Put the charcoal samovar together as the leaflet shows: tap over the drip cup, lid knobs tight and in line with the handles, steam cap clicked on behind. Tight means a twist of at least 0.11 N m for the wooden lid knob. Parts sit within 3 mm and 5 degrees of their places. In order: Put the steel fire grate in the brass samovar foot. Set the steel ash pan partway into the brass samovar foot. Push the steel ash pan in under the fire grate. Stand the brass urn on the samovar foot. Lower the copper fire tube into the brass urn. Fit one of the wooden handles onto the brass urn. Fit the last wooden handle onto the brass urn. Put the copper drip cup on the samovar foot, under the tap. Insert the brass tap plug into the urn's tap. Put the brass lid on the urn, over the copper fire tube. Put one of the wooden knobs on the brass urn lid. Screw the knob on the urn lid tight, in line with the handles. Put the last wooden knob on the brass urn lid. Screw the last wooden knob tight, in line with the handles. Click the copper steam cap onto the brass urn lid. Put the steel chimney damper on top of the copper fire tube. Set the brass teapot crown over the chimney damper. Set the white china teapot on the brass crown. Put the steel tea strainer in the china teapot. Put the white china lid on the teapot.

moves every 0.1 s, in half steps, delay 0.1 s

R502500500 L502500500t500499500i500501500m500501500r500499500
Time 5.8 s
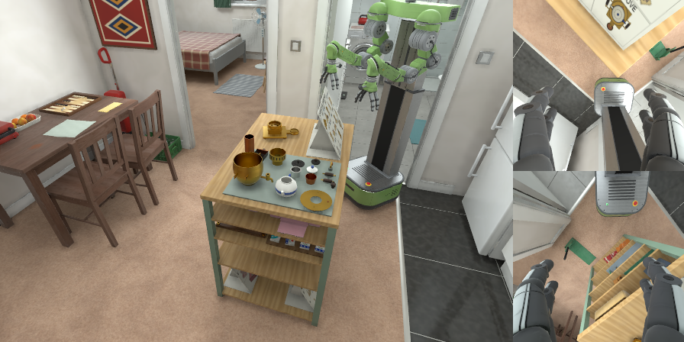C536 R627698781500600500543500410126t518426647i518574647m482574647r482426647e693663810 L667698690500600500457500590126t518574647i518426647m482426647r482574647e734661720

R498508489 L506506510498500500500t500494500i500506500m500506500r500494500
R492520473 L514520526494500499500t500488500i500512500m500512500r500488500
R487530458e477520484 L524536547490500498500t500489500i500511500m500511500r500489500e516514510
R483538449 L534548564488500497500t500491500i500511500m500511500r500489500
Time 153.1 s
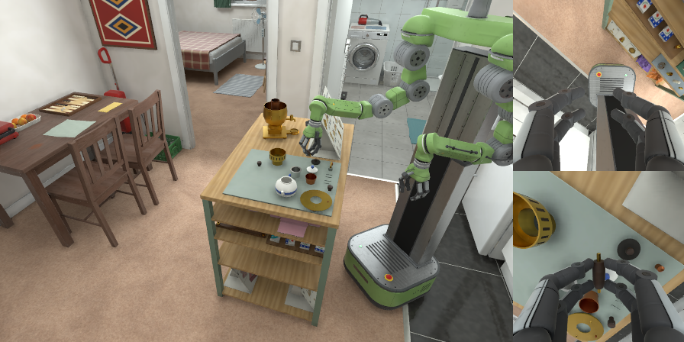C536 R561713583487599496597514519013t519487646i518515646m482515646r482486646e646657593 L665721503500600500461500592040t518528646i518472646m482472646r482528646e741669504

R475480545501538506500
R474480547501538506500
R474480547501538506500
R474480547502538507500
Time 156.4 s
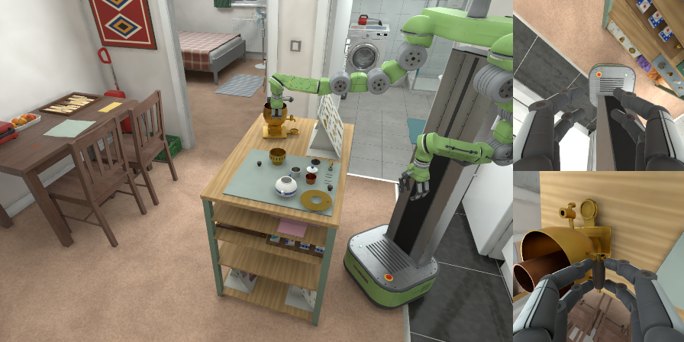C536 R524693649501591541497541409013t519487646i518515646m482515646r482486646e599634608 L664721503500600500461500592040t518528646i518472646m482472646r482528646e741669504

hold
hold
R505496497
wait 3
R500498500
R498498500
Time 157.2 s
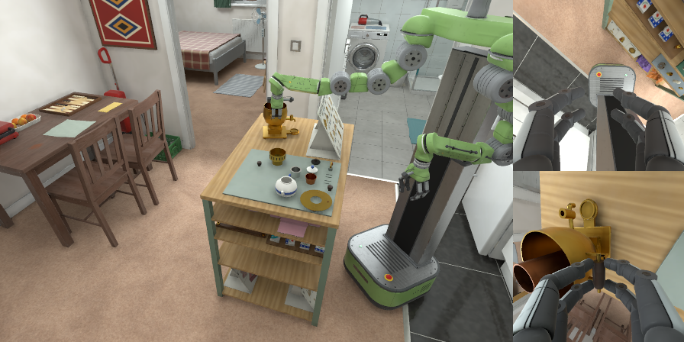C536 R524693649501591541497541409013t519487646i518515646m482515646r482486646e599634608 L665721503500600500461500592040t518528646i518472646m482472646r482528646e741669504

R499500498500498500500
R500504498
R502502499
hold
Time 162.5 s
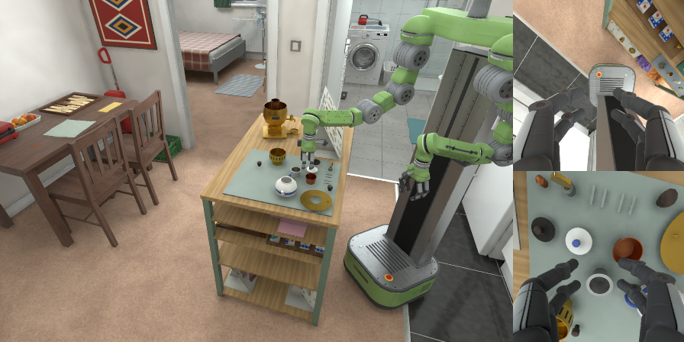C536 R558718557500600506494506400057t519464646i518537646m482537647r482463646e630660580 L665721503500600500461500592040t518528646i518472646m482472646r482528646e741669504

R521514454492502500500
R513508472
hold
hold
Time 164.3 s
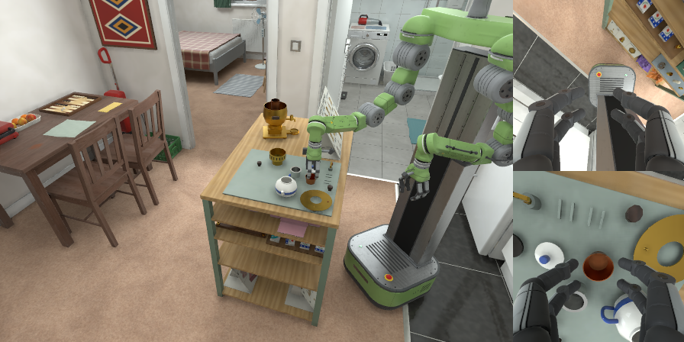C536 R562722546500600500493500400057t519464646i518537646m482537647r482463646e632662578 L665721503500600500461500592040t518528646i518472646m482472646r482528646e741669504

R501540504t500508500i500492500m500492500r500508500
R501532502t500512500i500488500m500488500r500512500
R502518500t500512500i500488500m500488500r500512500
Rt499500500i500499500m500499500r500501500
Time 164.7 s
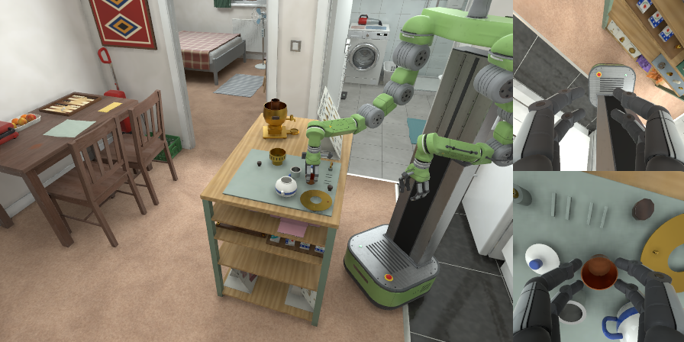C536 R562729546500600500493500400043t519471647i518530646m482530647r482470646e632664578 L665721503500600500461500592040t518528646i518472646m482472646r482528646e741669504

Rt500501498i500496498m500496498r500504498
Rt500506498i500490497m500491497r500510497
Rt500508498i500488497m500489497r500512497
Rt500505499i500493498m500493498r500508498
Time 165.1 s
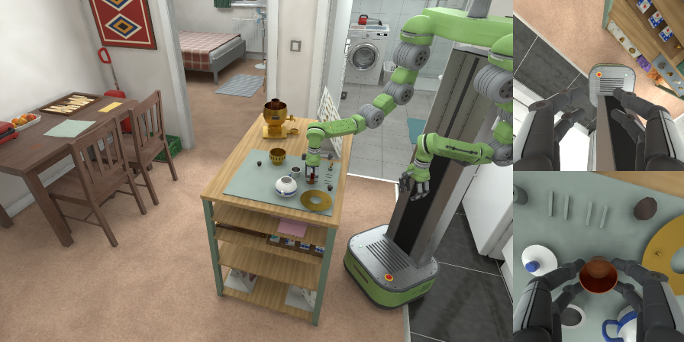C536 R562730546500600500493500400037t519474646i518527646m482526646r482474646e632664578 L665721503500600500461500592040t518528646i518472646m482472646r482528646e741669504

hold
hold
R502478509
R503458521
R503444548i500492498m500492498r500508498
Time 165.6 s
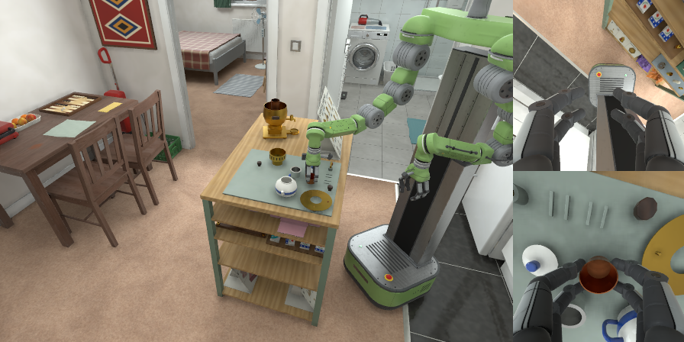C536 R562729547500600500493500400036t519475646i518526646m482526646r482474646e632664578 L665721503500600500461500592040t518528646i518472646m482472646r482528646e741669504

R505442575500498498500t500506498i500490497m500491497r500510497
R502442595501498496500t500507498i500488497m500489497r500512497
R502444603501500494500t500508497m500489497
R502448605501500494500t500507498
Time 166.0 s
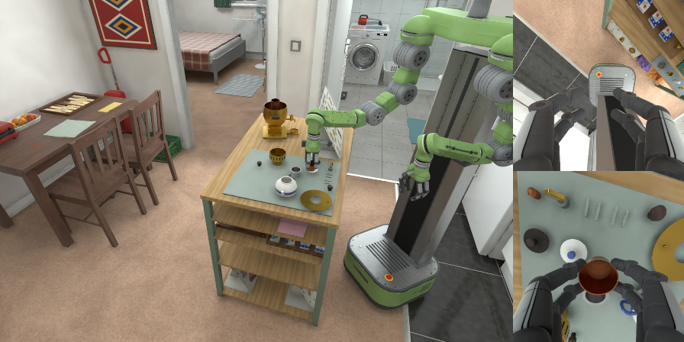C536 R562716562501600500494500400034t519475646i518525645m482524645r482475646e635661585 L665721503500600500461500592040t518528646i518472646m482472646r482528646e741669504

R501448607r500511497
R503450608501498496500e500468533 Le500502500
R503452610e498464533 Le500504500
R504454610501500496500
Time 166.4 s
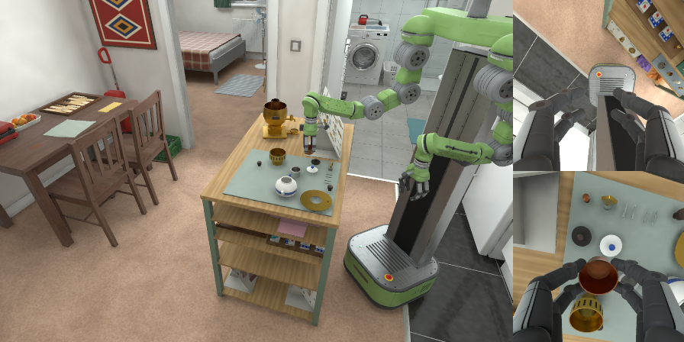C536 R562707581503600499494500400034t519475645i518525645m482524645r482475646e636658591 L665721503500600500461500592040t518528646i518472646m482472646r482528646e741669504

R506456611
R506460611
R506466611502498499500
R508474613
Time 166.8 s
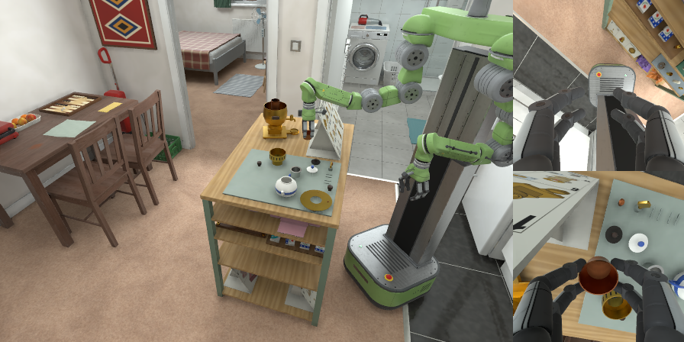C536 R563698604504600499494499400034t519475645i518525645m482524645r482475646e636651597 L665721503500600500462500592040t518528646i518472646m482472646r482528646e741670504

R509478615
R509484617501500502500
R509490617
R507492615501498502500
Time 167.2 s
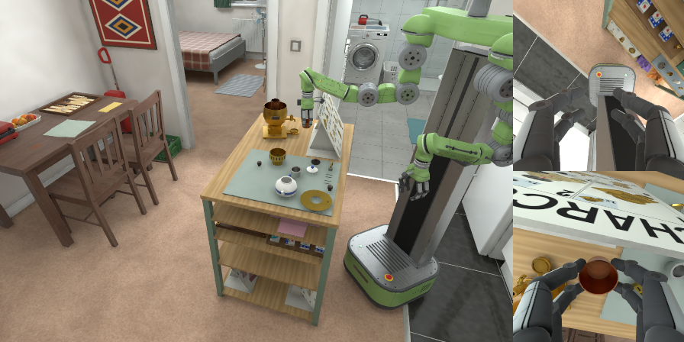C536 R564694627504600499495500400034t519475645i518525645m482524645r482475646e634647605 L665721503500600500461500592040t518528646i518472646m482472646r482528646e741670504

R507492615501498502500
R507494615501498504500
R507496615
R507496607
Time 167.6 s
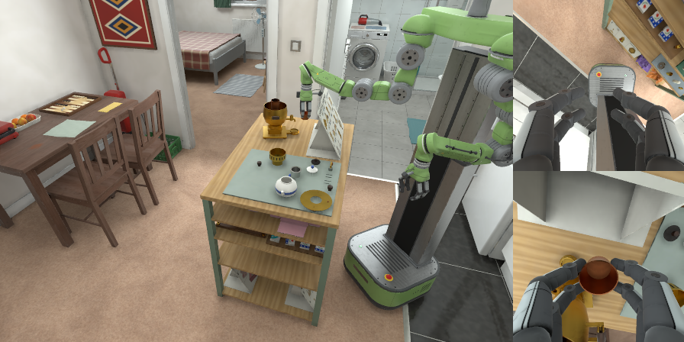C536 R566693651503600499497499400034t519475645i518525645m482524645r482475646e630645616 L665721503500600500461500592040t518528646i518472646m482472646r482528646e741670504

R508496595503500505500e486480548 Le500502500
R507498574
R506506551
R504526528
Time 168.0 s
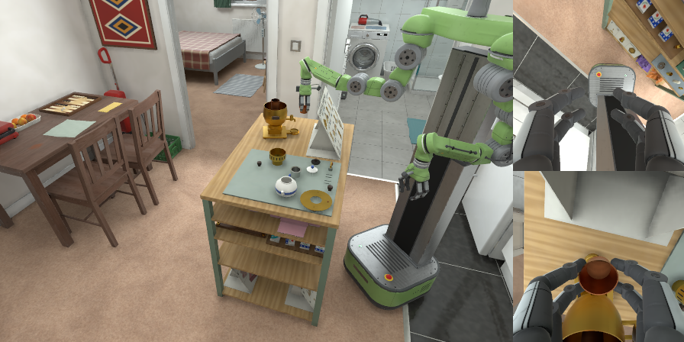C536 R567693671501600499497499400034t519475645i518525645m482524645r482475646e628641626 L664721503500600500462500592040t518528646i518472646m482472646r482528646e741670504

R502548509
R500562498
R501566496
R502564499
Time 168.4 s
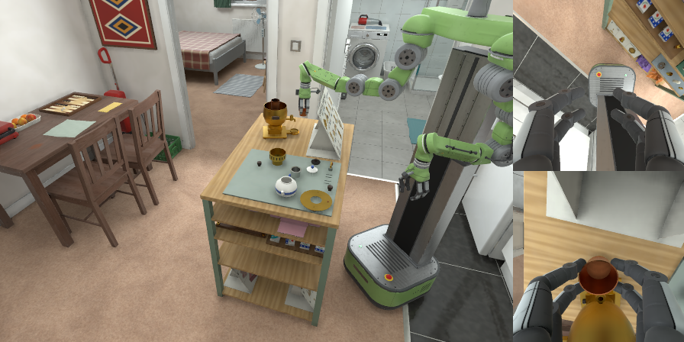C536 R567702675501600500497500400034t519475645i518525645m482524645r482475646e627645627 L665721503500600500461500592040t518528646i518472646m482472646r482528646e741670504

R502560499
R502552499
R502548499
R498544500
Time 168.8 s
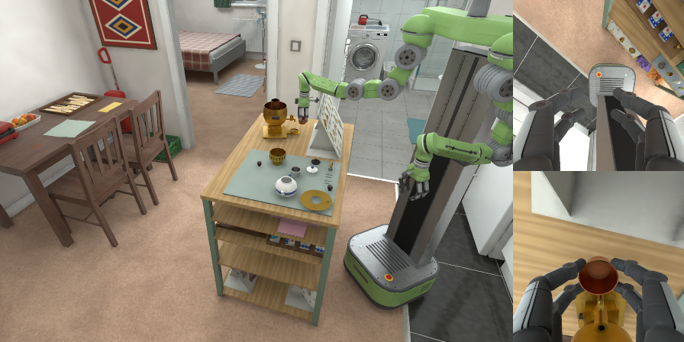C536 R567715675501600500497500400034t519475645i518525645m482524645r482475646e627650627 L665721503500600500462500592040t518528646i518472646m482472646r482528646e741670504

R494540499
R482524498
R471512499
R465502500
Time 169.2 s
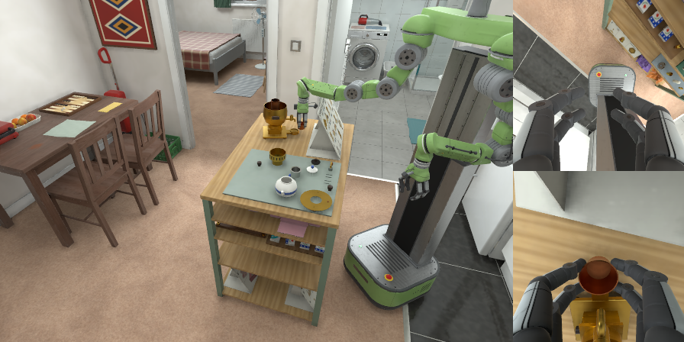C536 R564723675500600500497500400034t519475645i518525645m482524645r482475646e624651629 L665721503500600500461500592040t518528646i518472646m482472646r482528646e741670504

R465500500
R467498500
R471496499
R484496498
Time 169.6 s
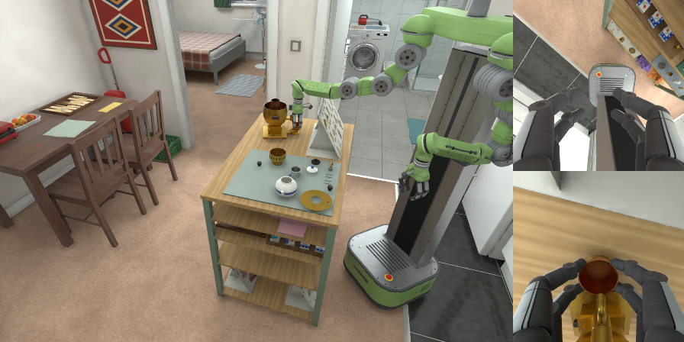C536 R556724675501600500497500400034t519475645i518525645m482524645r482475646e617647631 L664721503500600500461500592040t518528646i518472646m482472646r482528646e741670504

hold
hold
R502496499
hold
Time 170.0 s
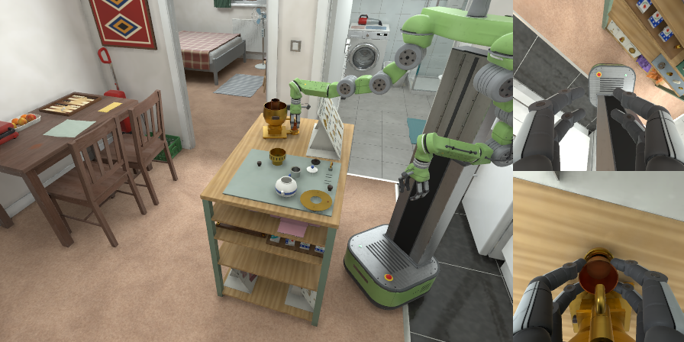C536 R555724675500600500497500400034t519475645i518525645m482524645r482475646e617647631 L664721503500600500461500592040t518528646i518472646m482472646r482528646e741670504

hold
hold
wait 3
R503496497t499507498m501490498r501512497
hold
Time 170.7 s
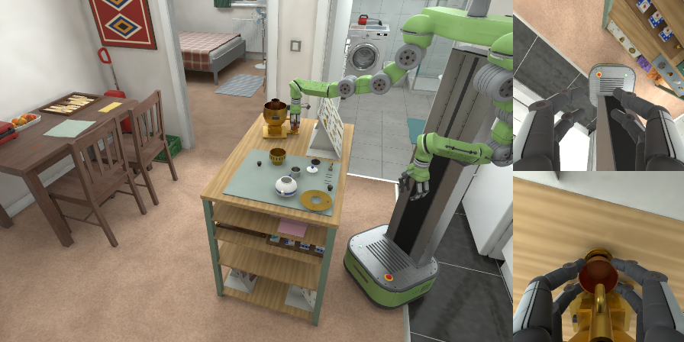C536 R555724675500600500497500400034t519475645i518525645m482524645r482475646e617646631 L665721503500600500461500592040t518528646i518472646m482472646r482528646e741670504

hold
hold
R504500499
hold
R505502497
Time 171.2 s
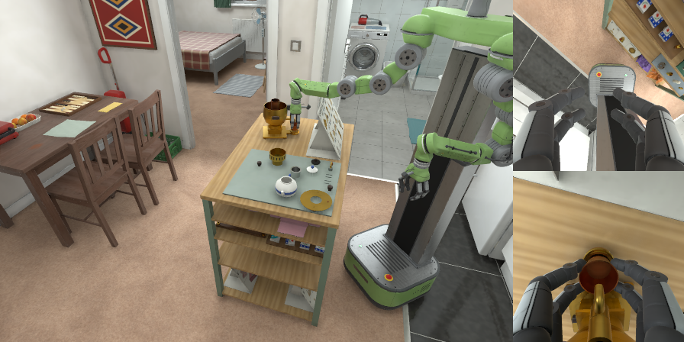C536 R555724675500600500497500400034t518475645i518525645m482525646r482476646e617647631 L665721503500600500461500592040t518528646i518472646m482472646r482528646e741670504

R502502499
R502502499
hold
hold
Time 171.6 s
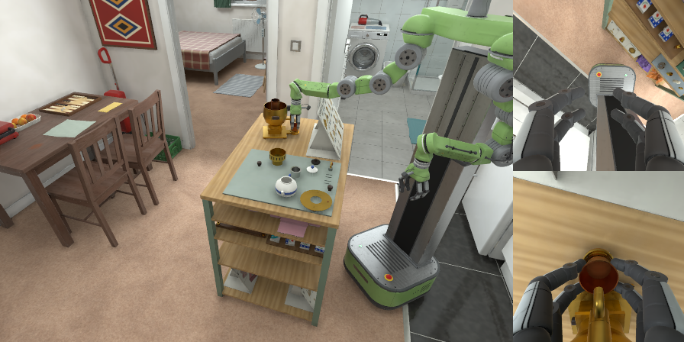C536 R555725675500600500497500400034t518475645i518525645m482525646r482476646e617647631 L665721503500600500461500592040t518528646i518472646m482472646r482528646e741670504

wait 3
R502498500
R502504500
R502508499
R502510499
R502510499
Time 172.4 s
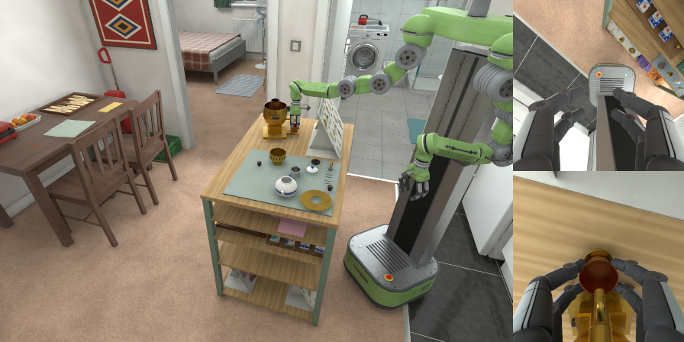C536 R555727675500600500497500400034t518475645i518525645m482525646r482476646e616647631 L665721503500600500461500592040t518528646i518472646m482472646r482528646e741670504

hold
R502500499
hold
hold
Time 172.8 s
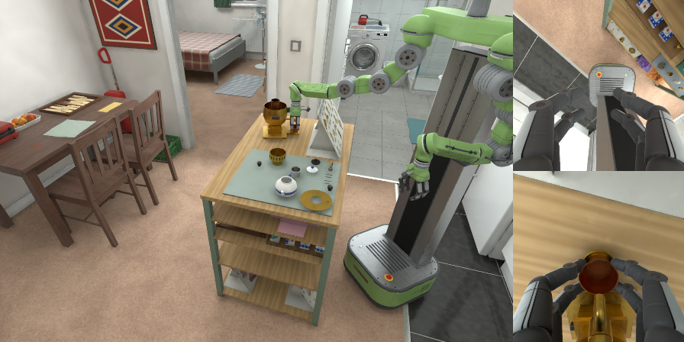C536 R555728675500600500497500400034t518475645i518525645m482525646r482476646e616647632 L665721503500600500461500592040t518528646i518472646m482472646r482528646e741670504

hold
Rt500504499i500494499m500494499r500506498
Rt500499500i500499500m500499500r500501500
Ri500501500m500501500r500499500
Rt500499500i500502500m500502500r500499500
Rt500498500i500502500m500502500r500498500
Rt500497500i500503500m500503500r500497500
Rt500494500i500505500m500506500r500493500
Rt500495501i500505501
Rt500496501r500496501
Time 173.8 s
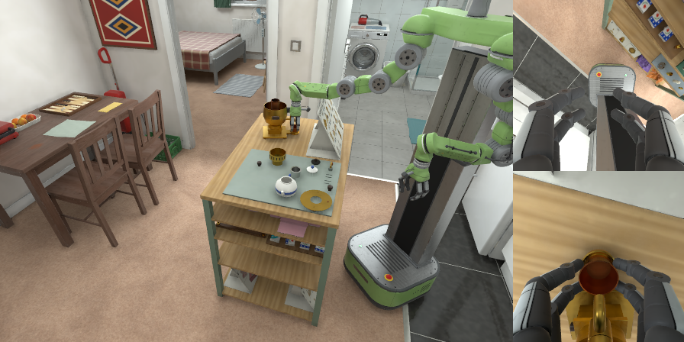C536 R555728675500600500497500400044t518470646i518530646m482529646r482471646e616647632 L665721503500600500461500592040t518528646i518472646m482472646r482528646e741670504

Rm500502501
R502488499i500501500
R504470499m500501500
R515462499i500501500
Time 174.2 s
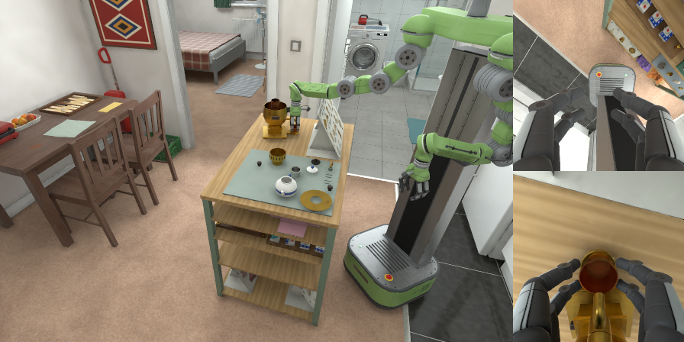C536 R555727675500600500497500400051t518467647i518533647m482534647r482466647e616647631 L665721503500600500461500592040t518528646i518472646m482472646r482528646e741670504

R537470499
R554480497
R561482496
R548472499
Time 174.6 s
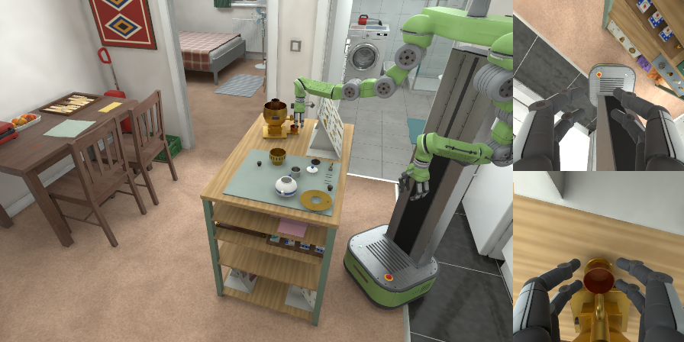C536 R562721675500600501497501400052t518467647i518534647m482534646r482466647e623650629 L665721503500600500461500592040t518528646i518472646m482472646r482528646e741670504

R527452500
R510432500
R504416499
R502418499t500501500i500498500m500499500r500502500
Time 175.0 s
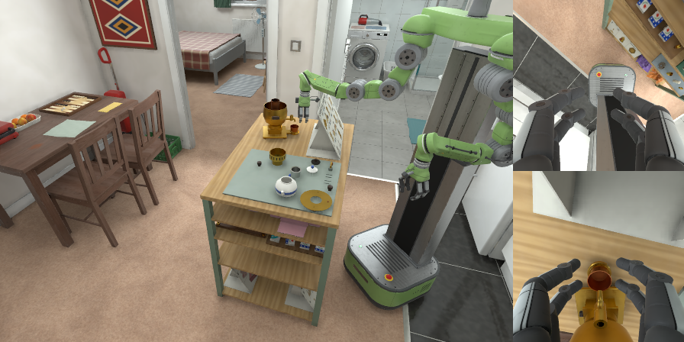C536 R567710675499600501497501400052t518467647i518534647m482534646r482466647e628650627 L665721503500600500462500592040t518528646i518472646m482472646r482528646e741670504

R501428496t500505499i500493499m500493499r500508499e495460505 Le500502500
R500450482499502498500t500502500i500498500m500498500r500502500
R498468458499504498500t500503500i500496500m500496500r500504500
R496484429499508496500t500499500i500501500m500501500r500498500
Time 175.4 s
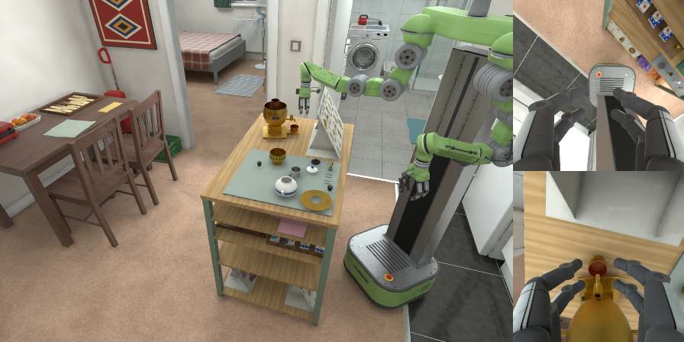C536 R567697671500600500496500400045t518470646i518530646m482530646r482471647e628644625 L665721503500600500461500592040t518528646i518472646m482472646r482528646e741670504

R492486404501510494500i500501500m500501500
R492488387502512492500t500499500
R492490381502514492500
R492492379499514494500
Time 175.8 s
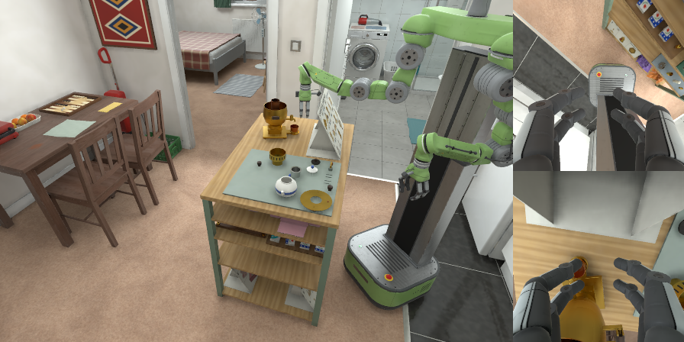C536 R565695650504600502487502401046t518469646i518531646m482531646r482469646e630646614 L665721503500600500461500592040t518528646i518472646m482472646r482528646e741670504

R492494379499514494500
R494496379499514494500
R496500380499514496500
R498504380499514498500
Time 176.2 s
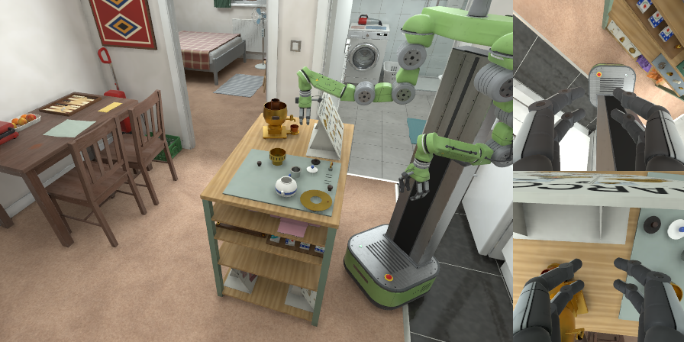C536 R563694628508600502479503402046t518469646i518531646m482531646r482469646e631647607 L665721503500600500462500592040t518528646i518472646m482472646r482528646e741670504

R502510381499514498500
R506512380499514498500
R512516382500516500500
R517518385500516502500
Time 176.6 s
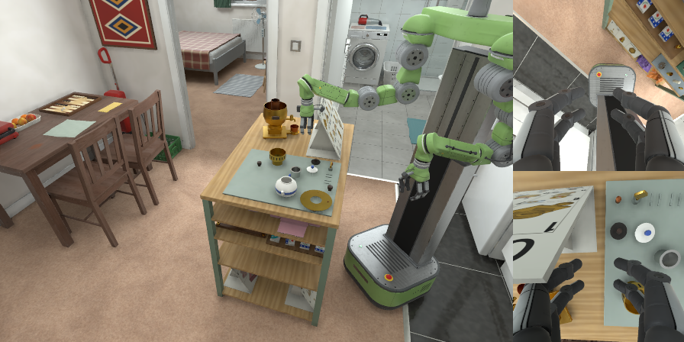C536 R563696604509600501469504405046t518469646i518531646m482531646r482469646e632650598 L665721503500600500461500592040t518528646i518472646m482472646r482528646e741670504

R525522387499516504500
R531522388499514506500
R537524390499514506500
R537524390497516505500
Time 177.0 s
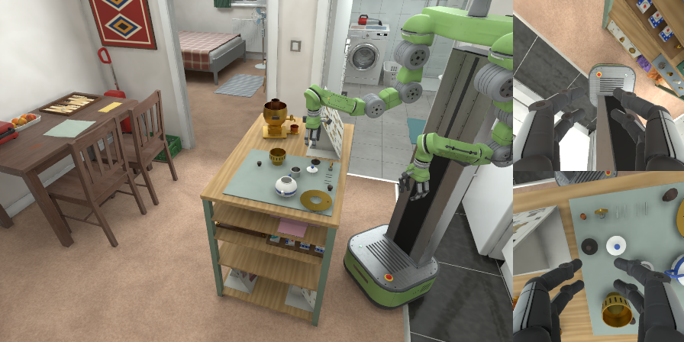C536 R569702577506600501457504410046t518469646i518531646m482531646r482469646e639658589 L665721503500600500461500592040t518528646i518472646m482472646r482528646e741670504

R539524390497516505500
R537522398499514506500
R532520411499512506500
R525516428499510506500
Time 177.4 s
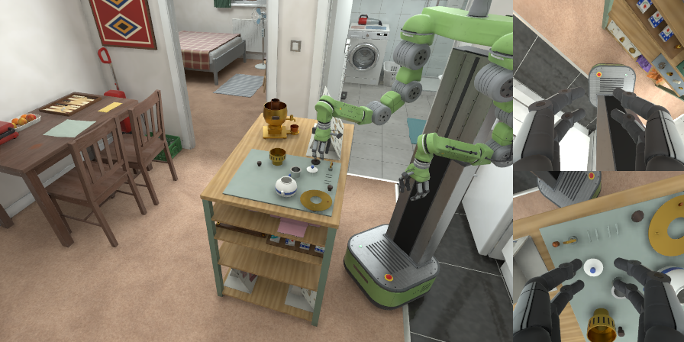C536 R575706558502600501449502414046t518469646i518531646m482531646r482469646e643664585 L665721503500600500461500592040t518528646i518472646m482472646r482528646e741670504

R518512449499508504500
R513506470
R507502487498502501500
hold
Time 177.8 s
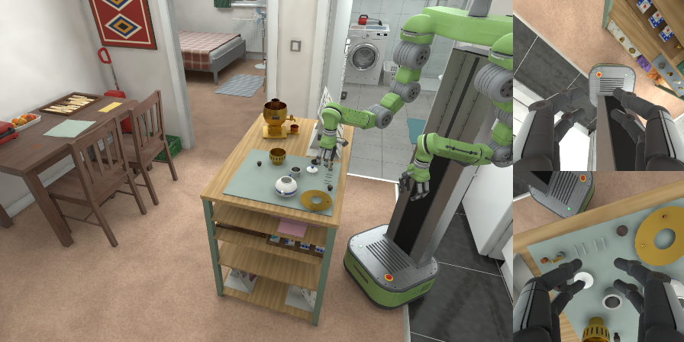C536 R579708548500600500445500417046t518469646i518531646m482531646r482469646e645667582 L665721503500600500462500592040t518528646i518472646m482472646r482528646e741670504

hold
hold
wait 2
R500498502
hold
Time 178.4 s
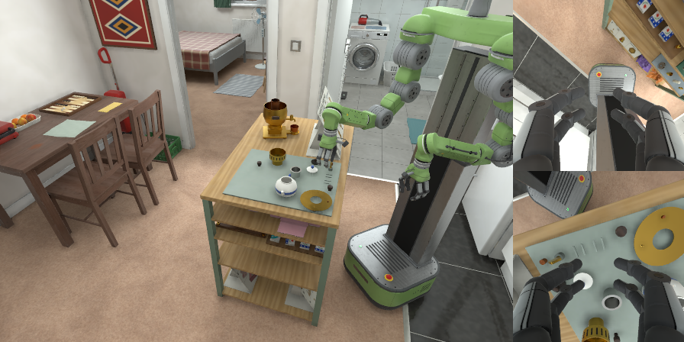C536 R579709548500600500445500417046t518469646i518531646m482531646r482469646e645667582 L665721503500600500461500592040t518528646i518472646m482472646r482528646e741670504

hold
hold
B498498502
B492490509
B484480518
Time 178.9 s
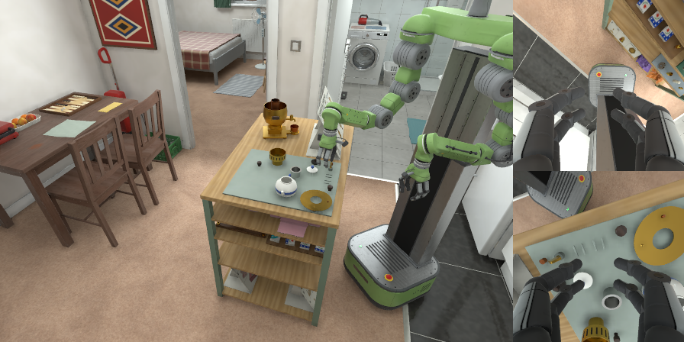C536 R578708549500600500445500417046t518469646i518531646m482531646r482469646e645667582 L665721503500600500461500592040t518528646i518472646m482472646r482528646e741670504

R504498509 B476469528
B469460536
B464453542
B461449545
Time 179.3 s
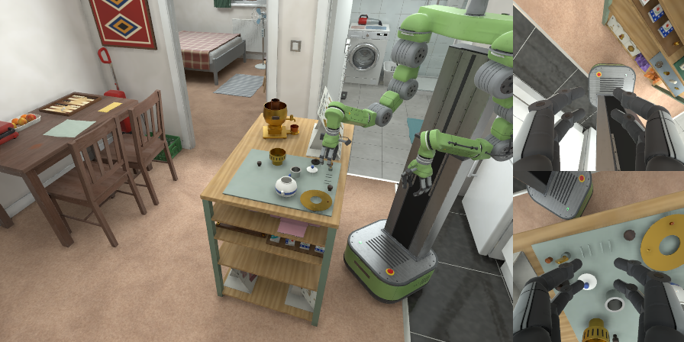C536 R583709553500600500451500413046t518469646i518531646m482531646r482469646e647667592 L672722513500600501455499589040t518528646i518472646m482472646r482528646e749670520

B460447547
B460448547
B464452543
B468458538
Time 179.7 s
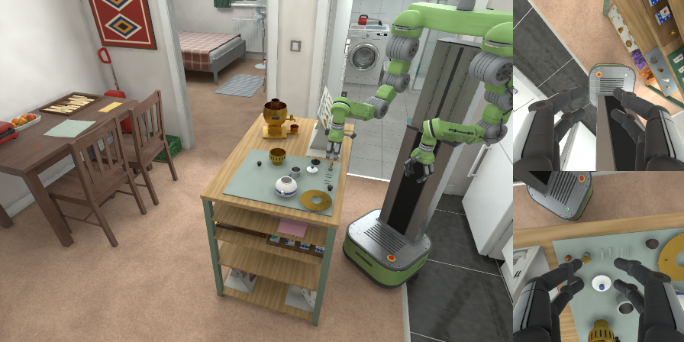C536 R591708564500600500463500407046t518469646i518531646m482531646r482469646e649667610 L685721536500600500443500583040t518528646i518472646m482472646r482528646e759670553

B474467530
B481477522
B490487511
hold
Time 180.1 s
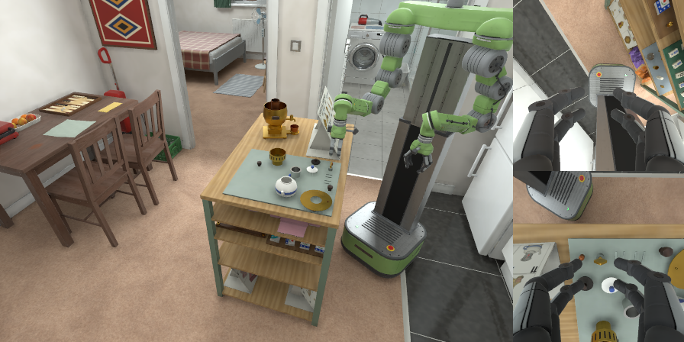C536 R595708572500600499471499404046t518469646i518531646m482531646r482469646e649667622 L691721553500600500436500577040t518528646i518472646m482472646r482528646e764670575

hold
hold
hold
hold
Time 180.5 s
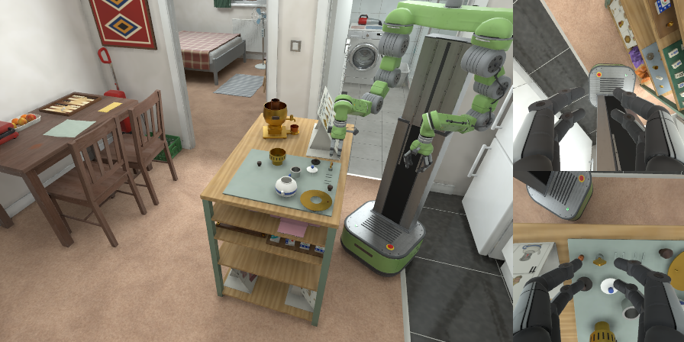C536 R595709570500600500472500404046t518469646i518531646m482531646r482469646e649667623 L691722552500600500436500577040t518528646i518472646m482472646r482528646e764670577

hold
hold
hold
hold
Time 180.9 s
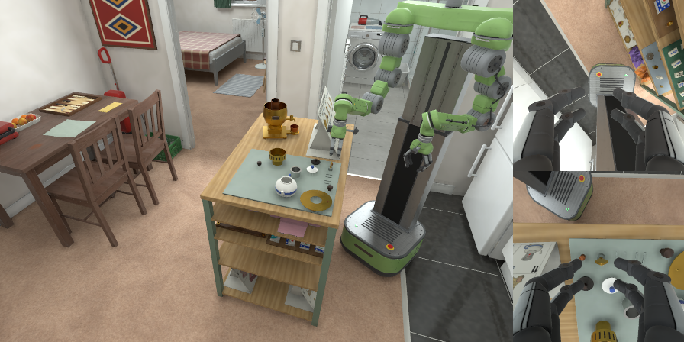C536 R595708572500600500472499404046t518469646i518531646m482531646r482469646e649667623 L691721553500600500436500577040t518528646i518472646m482472646r482528646e765670577

R506520493
R510538492
R512544493500502500500
R510534494
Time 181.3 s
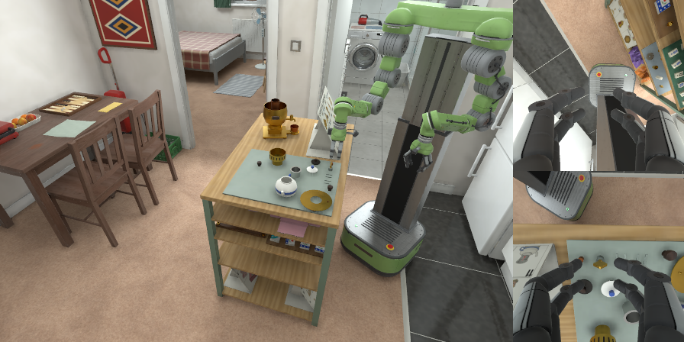C536 R595713570500600500472500404046t518469646i518531646m482531646r482469646e649669623 L691721553500600500436500577040t518528646i518472646m482472646r482528646e764670577

R507520498
R504506499
hold
hold
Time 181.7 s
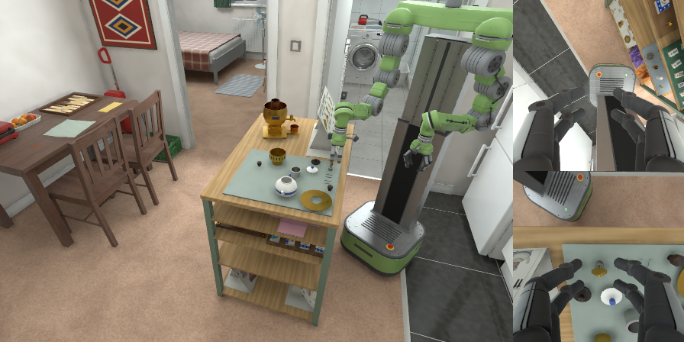C536 R596717570500600500471500404046t518469646i518531646m482531646r482469646e650671623 L691721553500600500436500577040t518528646i518472646m482472646r482528646e764670577

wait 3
R504500499
hold
R504498499
hold
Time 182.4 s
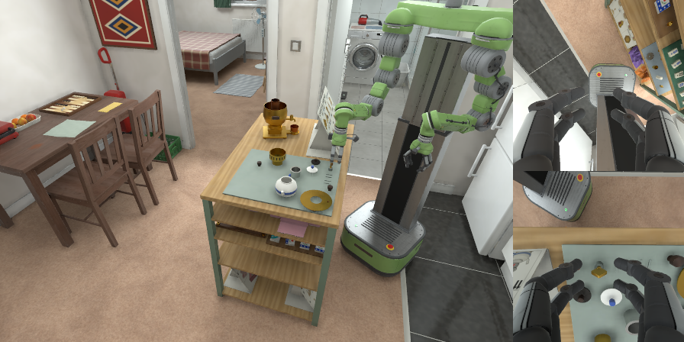C536 R597717570500600500471500404046t518469646i518531646m482531646r482469646e650671623 L691721553500600500436500577040t518528646i518472646m482472646r482528646e764670577

hold
R502510499500504500500
R500524498500506500500
R500534498
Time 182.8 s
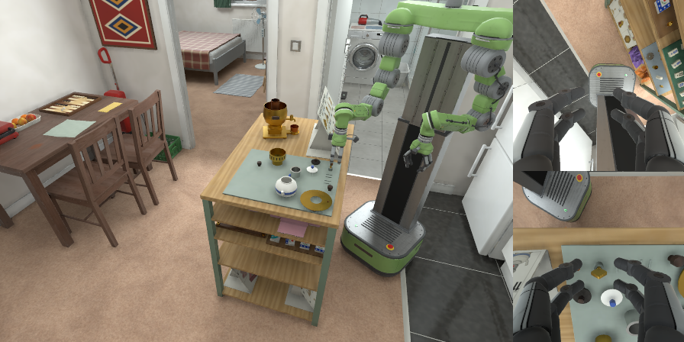C536 R597720569500600500469500405046t518469646i518531646m482531646r482469646e650671623 L691721553500600500436500577040t518528646i518472646m482472646r482528646e764670577

R502538500500502500500t500502500i500498500m500498500r500503500
R502534500t500508500i500492500m500492500r500508500
R504526501t500511500i500489500m500489500r500512500
Rt500511500i500489500m500489500r500512500 L504500501
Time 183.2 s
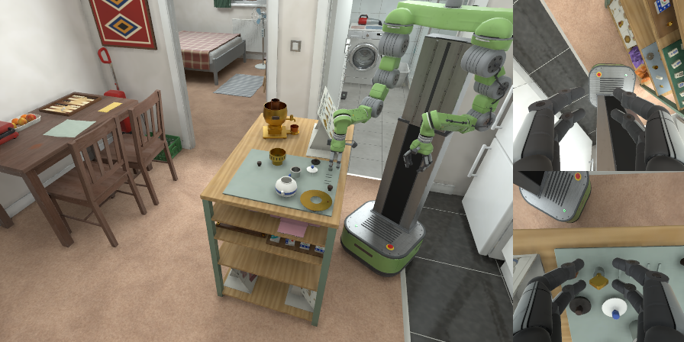C536 R596726569500600500468500405036t518474646i518526646m482527646r482474647e650673624 L691721553500600500436500577040t518528646i518472646m482472646r482528646e764670577

R504504501t500510500i500490500m500489500r500510500
R502500500t500500499i500498499m500496499r500504498
Rt500502498i500494497m500490496r500511495
Rt500506496i500488494m500482492r500518492
